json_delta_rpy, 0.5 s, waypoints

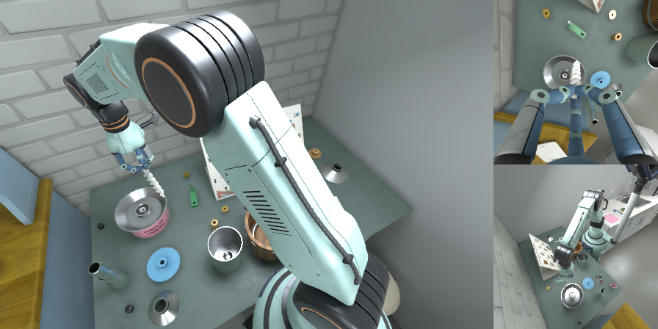R 539 150 315, -1 -2 -100, -94 35 0, 3, tips 0 -9 146, 5 3 145, -11 6 147. Base. Camera 29 162 804, 50 -40 -77, -62 -79 0

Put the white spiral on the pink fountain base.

{"arm": {"position": {"x": 29.5, "y": 75.2, "z": -32.7}, "rotation": {"roll": 0.5, "pitch": -0.5, "yaw": 7.7}, "grip": 0.03, "thumb": {"thumb_x": -1.0, "thumb_y": 15.0, "thumb_z": -8.0}, "index": {"index_x": -17.0, "index_y": -8.0, "index_z": -11.0}, "middle": {"middle_x": 20.3, "middle_y": -15.6, "middle_z": -15.0}}, "base": {"forward": 0.0, "left": 0.2, "turn_left": 0.0}}
